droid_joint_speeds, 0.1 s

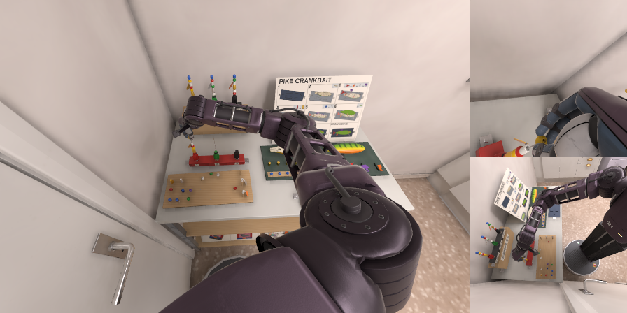R joints 58 41 -64 95 41 -68 46, 581 -151 179, 0 0 -100, 100 10 0, 6, tips 13 29 104, 20 48 105, 5 48 105, -8 35 51, -18 33 47. Torso joints 806. Base. Head -34 54. Camera 112 -44 668, 49 -33 -81, -56 -83 0

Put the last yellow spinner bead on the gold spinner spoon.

[-0.06, 0.01, -0.01, -0.01, -0.04, 0.05, 0.01, 1.00, 0.000, 0.000, 0.000, 0.000, 0.000, 0.000, 0.000, 0.000, 0.000, 0.000, 0.000, 0.000, 0.000, 0.000, 0.000, 0.000, 0.000, 0.000, 0.00, 0.00, 0.00]
